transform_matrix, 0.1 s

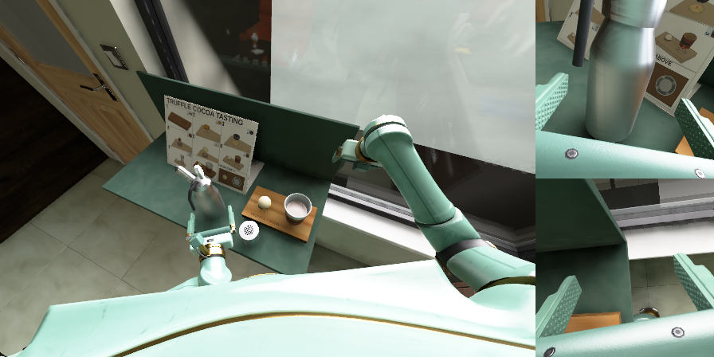R 436 -314 221, 43 -17 -89, -38 -92 -1, 96. L 354 150 116, 98 14 -17, 13 -99 -3, 110. Base. Head -6 55. Camera 97 -8 661, 57 -6 -82, -10 -99 0
right matrix: 0.818 -0.382 0.430 0.436 -0.342 -0.924 -0.170 -0.314 0.462 -0.008 -0.887 0.221; gripper: 0.096
left matrix: 0.173 0.134 0.976 0.354 -0.005 -0.991 0.137 0.150 0.985 -0.028 -0.171 0.116; gripper: 0.110
base: 0.000 0.000 0.000
head: -0.105 0.961

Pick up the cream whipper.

right matrix: 0.818 -0.382 0.430 0.436 -0.342 -0.924 -0.169 -0.314 0.462 -0.009 -0.887 0.221
left matrix: 0.092 0.200 0.975 0.355 0.030 -0.980 0.198 0.162 0.995 0.011 -0.097 0.114
